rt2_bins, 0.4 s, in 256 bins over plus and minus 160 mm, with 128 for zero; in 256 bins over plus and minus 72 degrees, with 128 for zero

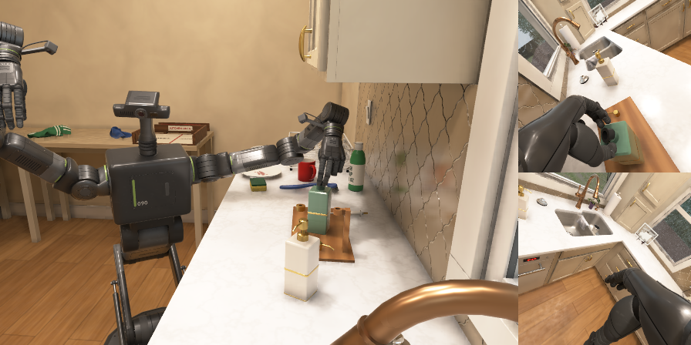R 373 -339 399, 0 0 -100, 100 0 0, 96, tips 15 -12 123, 21 106 124, 4 106 125, -13 107 122, -28 104 102. L 511 453 181, -4 -15 -99, -88 47 -3, 32, tips 15 -23 124, 24 -71 125, 7 -71 125, -10 -41 65, -22 -40 58. Base. Camera 1460 -192 546, -87 40 -29, 41 91 0

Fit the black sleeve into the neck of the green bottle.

0 128 128 128 128 128 128 0 128 128 128 128 128 128 128 128 128 128 128 128 128 128 128 128 130 128 108 141 135 168 128 128 128 128 128 128 128 128 128 128 128 129 129 128 129 128 128 128
